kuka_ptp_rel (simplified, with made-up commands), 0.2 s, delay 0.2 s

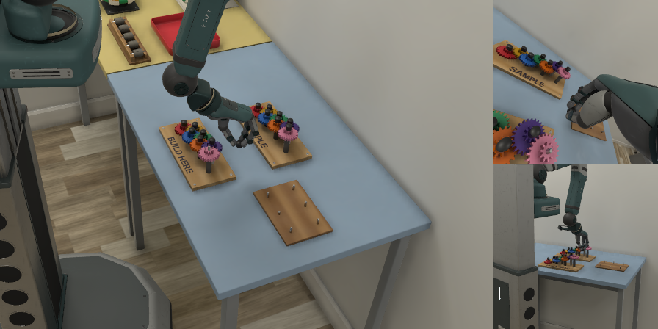R joints -2 66 131 -60 0, 451 26 111, 11 0 -99, 99 3 11, 6, tips 15 37 123, 24 56 125, 6 59 125. Torso joints 825. Base. Camera 280 -1133 1096, 12 73 -67, 99 -12 6

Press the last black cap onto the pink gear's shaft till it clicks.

PTP_REL {A1 -0.06, A2 1.90, A3 2.34, A4 -4.40, A5 -0.04}
GRIP(0.0)
